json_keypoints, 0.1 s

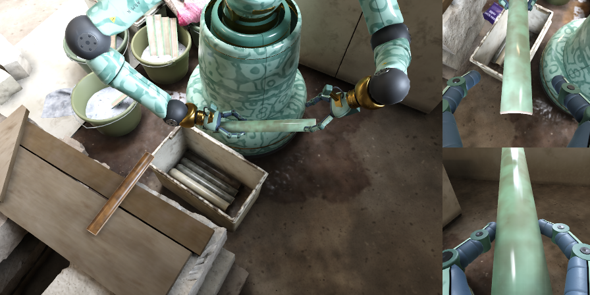R 349 -127 462, 41 90 -13, 91 -41 0, 25, tips 0 -17 95, 0 19 96. L 409 6 540, -28 -65 -71, -91 41 0, 54, tips 0 33 96, 0 -32 97. Camera 753 -265 1136, -47 9 -88, 25 97 -3
{"right": {"points": [300.5, -235.2, 476.8, 328.7, -117.3, 461.8, 370.0, -135.9, 461.7], "thumb": [0.0, -17.2, 95.4], "index": [0.0, 19.0, 96.2]}, "left": {"points": [443.6, 83.4, 624.9, 375.7, 20.9, 539.8, 443.1, -9.0, 540.0], "thumb": [0.0, 32.6, 96.4], "index": [0.0, -32.0, 97.1]}}

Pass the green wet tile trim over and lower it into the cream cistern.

{"right": {"points": [300.8, -235.3, 477.1, 335.7, -120.4, 462.3, 363.5, -132.9, 462.2], "thumb": [0.0, 10.8, 79.4], "index": [0.0, -21.4, 64.7]}, "left": {"points": [436.5, 71.2, 607.1, 369.0, 8.2, 522.0, 437.0, -21.3, 522.1], "thumb": [0.0, 32.4, 96.2], "index": [0.0, -32.3, 97.1]}}
